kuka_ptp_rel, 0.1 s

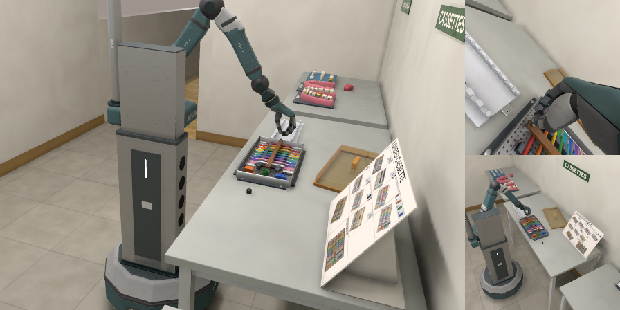R joints 80 23 126 -9 0, 161 -497 73, 1 -5 -100, 16 -98 6, 9, tips 15 33 124, 21 55 125, 4 58 125. Torso joints 616. Base. Camera -1438 -691 656, 88 23 -41, 28 -96 7

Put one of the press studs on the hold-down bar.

PTP_REL {A1 0.08, A2 -0.20, A3 0.04, A4 0.34, A5 0.12}
GRIP(0.0)
